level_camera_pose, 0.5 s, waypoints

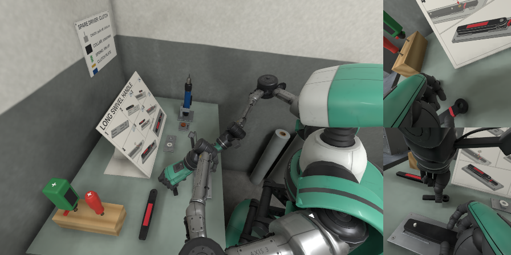R 106 636 426, -7 87 -49, -100 -4 8, 13, tips 17 27 107, 18 66 108, 6 45 62, -10 43 56, -22 41 51. L -18 642 376, 0 100 0, 96 0 28, 15, tips 17 -26 106, 17 -69 107, 6 -43 74, -10 -40 66, -21 -39 59. Base. Camera 661, 6 67 74, 100 -9 0
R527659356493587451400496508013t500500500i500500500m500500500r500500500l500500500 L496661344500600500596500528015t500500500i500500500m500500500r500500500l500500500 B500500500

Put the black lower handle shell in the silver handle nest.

R527660356492587452401496510000t500503498i501495498r499500500l501499501 Li499500500l499500500
